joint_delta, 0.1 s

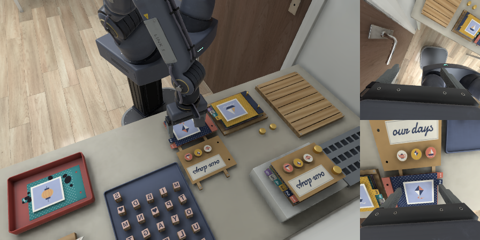R joints -3 34 -14 118 -26 28 36, 394 -249 40, 0 0 -100, -35 -94 0, 98. L joints 3 -17 10 109 -17 90 7, 273 269 355, 0 0 -100, 0 -100 0, 110. Torso joints 501. Base. Camera 677 -570 668, -41 42 -81, 71 70 1

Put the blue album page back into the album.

R498513498497499490506500 B500500500
